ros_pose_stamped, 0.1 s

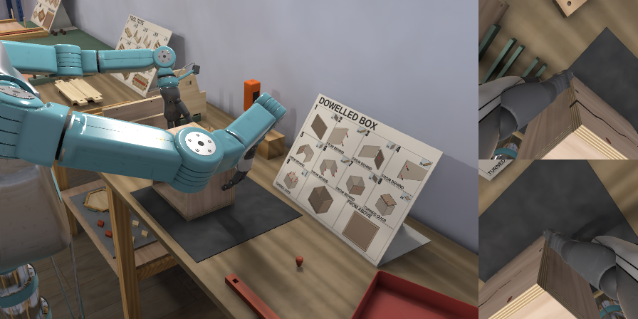R 548 -99 157, -14 92 -36, -9 -37 -92, 23, tips 69 88 86, 31 122 115, 5 130 122. L 551 100 157, -16 -92 -36, 8 -37 92, 23, tips 68 -87 87, 31 -122 114, 6 -130 121. Base. Camera -76 -989 739, 53 70 -48, 80 -60 1
right_pose: {position: {x: 0.5480, y: -0.0994, z: 0.1572}, orientation: {x: -0.824, y: 0.001, z: 0.083, w: 0.561}}
right_gripper: {position: 0.0229}
right_thumb: {thumb_x: 0.0690, thumb_y: 0.0880, thumb_z: 0.0862}
right_index: {index_x: 0.0306, index_y: 0.1218, index_z: 0.1149}
right_middle: {middle_x: 0.0054, middle_y: 0.1299, middle_z: 0.1215}
left_pose: {position: {x: 0.5510, y: 0.1003, z: 0.1571}, orientation: {x: 0.824, y: -0.011, z: -0.087, w: 0.559}}
left_gripper: {position: 0.0234}
left_thumb: {thumb_x: 0.0683, thumb_y: -0.0874, thumb_z: 0.0868}
left_index: {index_x: 0.0310, index_y: -0.1218, index_z: 0.1145}
left_middle: {middle_x: 0.0057, middle_y: -0.1298, middle_z: 0.1211}
base: {forward: 0.0000, left: 0.0000, turn_left: 0.000}

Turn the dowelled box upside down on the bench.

right_pose: {position: {x: 0.5486, y: -0.0987, z: 0.1572}, orientation: {x: -0.824, y: 0.001, z: 0.082, w: 0.561}}
right_gripper: {position: 0.0226}
right_thumb: {thumb_x: 0.0691, thumb_y: 0.0880, thumb_z: 0.0861}
right_index: {index_x: 0.0308, index_y: 0.1212, index_z: 0.1152}
right_middle: {middle_x: 0.0059, middle_y: 0.1297, middle_z: 0.1219}
left_pose: {position: {x: 0.5512, y: 0.0989, z: 0.1571}, orientation: {x: 0.825, y: -0.011, z: -0.087, w: 0.559}}
left_thumb: {thumb_x: 0.0676, thumb_y: -0.0873, thumb_z: 0.0872}
left_index: {index_x: 0.0312, index_y: -0.1211, index_z: 0.1147}
left_middle: {middle_x: 0.0057, middle_y: -0.1301, middle_z: 0.1216}
